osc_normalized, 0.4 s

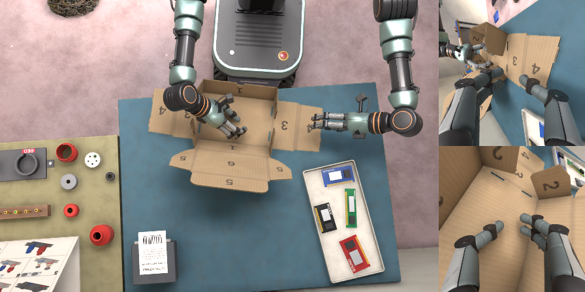R 614 -87 888, 12 68 -72, 86 29 41, 27, tips 0 -22 145, 12 22 147, -12 21 146. L 608 144 940, -4 -81 -59, 3 59 -81, 26, tips 0 21 145, 12 -22 147, -12 -22 147. Base. Camera 877 -123 2161, -15 -1 -99, -7 100 0

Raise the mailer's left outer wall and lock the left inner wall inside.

[0.000, 0.000, 0.000, 0.000, 0.000, 0.000, 0.52, 0.000, 0.000, 0.000, 0.000, 0.000, 0.000, 0.000, 0.000, 0.000, 0.001, -0.001, 0.002, 0.000, 0.000, 0.000, 0.56, 0.000, 0.017, 0.002, 0.000, 0.000, 0.000, 0.000, 0.000, 0.000, 0.000, 0.000, 0.000]
